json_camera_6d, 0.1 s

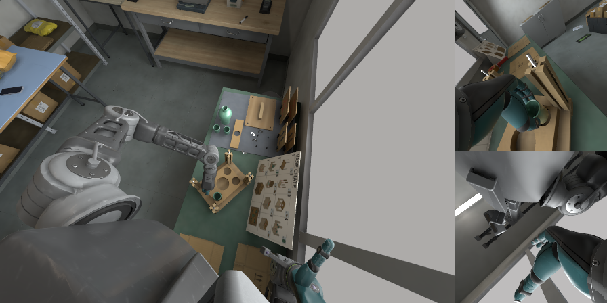R 181 207 249, 33 -83 -44, -31 35 -88, 96, tips 15 -12 123, 21 106 124, 4 106 125, -13 107 122. L -104 180 824, 1 36 93, 16 -92 36, 36, tips 15 -23 124, 24 -74 125, 7 -74 125, -10 -43 56. Base. Head 45 69. Camera 943, 0 -36 -93
{"right": {"position": [0.181, 0.207, 0.249], "rotation": [-0.892, -0.428, 0.148, -0.313, 0.349, -0.883], "gripper": 0.096, "thumb": [0.015, -0.012, 0.123], "index": [0.021, 0.106, 0.124], "middle": [0.004, 0.106, 0.125], "ring": [-0.013, 0.107, 0.122]}, "left": {"position": [-0.104, 0.180, 0.824], "rotation": [-0.987, -0.145, 0.067, 0.159, -0.920, 0.358], "gripper": 0.036, "thumb": [0.015, -0.023, 0.124], "index": [0.024, -0.074, 0.125], "middle": [0.007, -0.074, 0.125], "ring": [-0.010, -0.043, 0.056]}, "base": [0.000, 0.000, 0.000], "head": [0.784, 1.200]}

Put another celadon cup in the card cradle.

{"right": {"position": [0.181, 0.207, 0.249], "rotation": [-0.892, -0.428, 0.148, -0.313, 0.349, -0.883], "gripper": 0.096, "thumb": [0.015, -0.012, 0.123], "index": [0.021, 0.106, 0.124], "middle": [0.004, 0.106, 0.125], "ring": [-0.013, 0.107, 0.122]}, "left": {"position": [-0.104, 0.180, 0.826], "rotation": [-0.987, -0.145, 0.066, 0.159, -0.920, 0.358], "gripper": 0.021, "thumb": [0.017, -0.042, 0.119], "index": [0.022, -0.064, 0.123], "middle": [0.006, -0.064, 0.122], "ring": [-0.010, -0.044, 0.056]}, "base": [0.000, 0.000, 0.000], "head": [0.782, 1.200]}
